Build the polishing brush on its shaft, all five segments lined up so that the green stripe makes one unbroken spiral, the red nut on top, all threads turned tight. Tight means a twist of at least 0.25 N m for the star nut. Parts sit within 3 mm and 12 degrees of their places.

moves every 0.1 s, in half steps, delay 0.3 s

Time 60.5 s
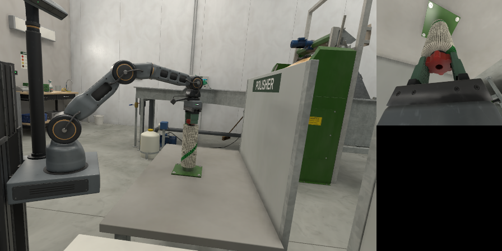C509 R507542517500600499464501593047e431487479

R500500498502610500500
R500500500502610500500
R500500500502610498500
R500500500502610498500
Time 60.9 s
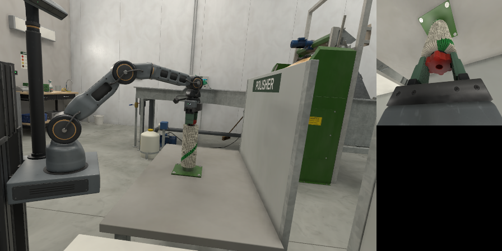C509 R507542517500600499544501590047e431487479

R500500500502608500500
R500500498500608500500
R500500498500608500500
R500500500500606500500
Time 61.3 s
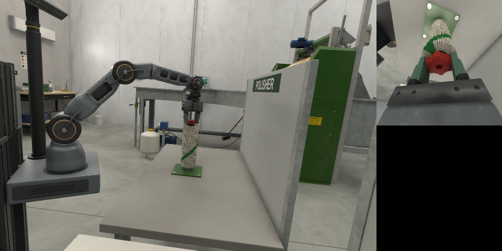C509 R507542517500600499596500529047e431487479

R500500500500596500500
R500500500500578500513
R500500500500546500500
hold
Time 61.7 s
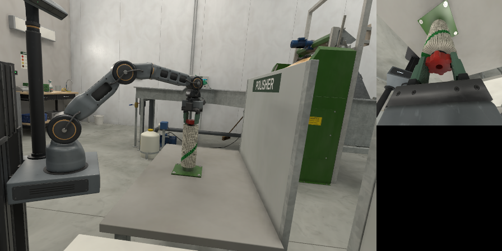C509 R507542517500600499587500451047e431487479

R500500498500502500500
hold
hold
hold
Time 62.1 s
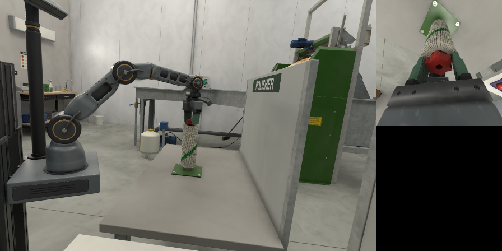C509 R507542517500600499563500422058e431487479

hold
R500500500500462500500
R500500502500420500500
R500500502500400500500
R500500500500394500500
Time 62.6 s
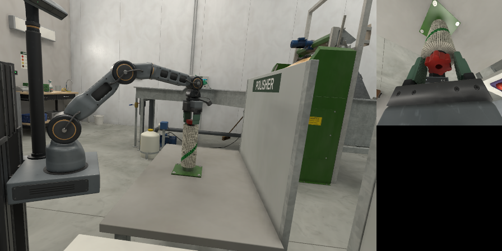C509 R507542517500600499566500425060e431487479

R500500498502390500500
R500500500502390500500
R500500500500390500500
R500500500500390500500
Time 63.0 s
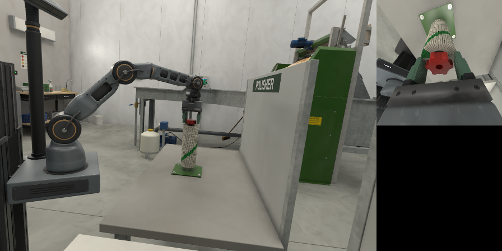C509 R507542517500600499600500490060e431487479

R500500500500390500500
R500500500500390500500
R500500500500388500500
R500500500500388500500
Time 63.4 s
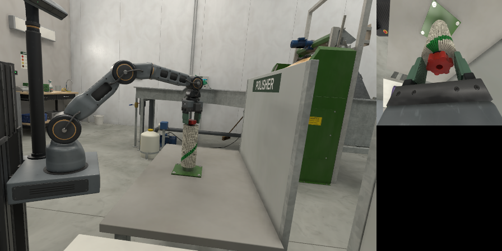C509 R507542517499600500574500567060e431487479

R500500500500390500500
R500500500500390500500
R500500500500390500500
R500500500500390500500
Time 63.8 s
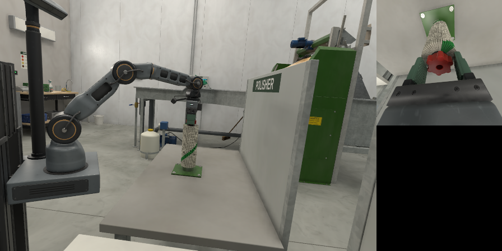C509 R507542517499600500500500600060e431487479

R500500500500390500500
R500500500500390500500
R500500500500388500500
R500500500500388500500
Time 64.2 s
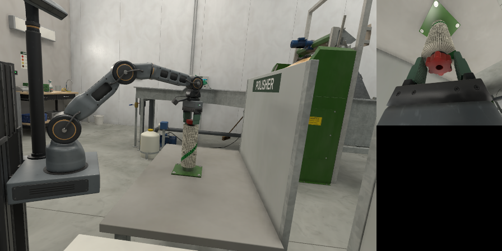C509 R507542517499600499426500567060e431487479

R500500500500390500500
R500498500500390500500
R500498500500390500500
R500500500500392500500
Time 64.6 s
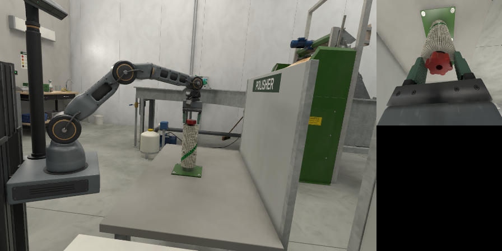C509 R507542517500600499400499490060e431487479

R500500500500402500500
R500500500500418500500
R500500498500452500500
R500500498500484500500
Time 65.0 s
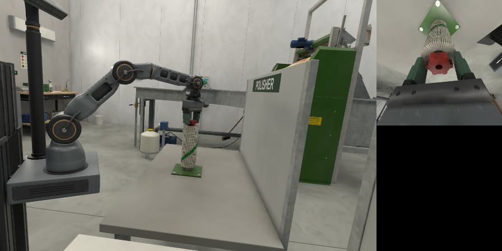C509 R507542517500600499438499421060e431487479

hold
R500500500500500500478
hold
hold
